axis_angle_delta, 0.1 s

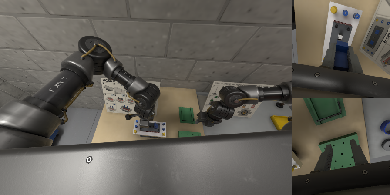R 282 -372 151, 0 0 -100, -22 -97 0, 40. L 300 -10 187, 0 0 -100, 99 -14 0, 24. Base. Camera 117 -6 796, 51 -3 -86, -6 -100 0

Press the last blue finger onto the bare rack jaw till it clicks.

right position: 0.0 0.1 0.0
left position: -0.5 -0.1 -0.3; rotation: -0.08 0.12 -0.99 0.7; gripper: 0.0
base: 0.0 0.0 0.0
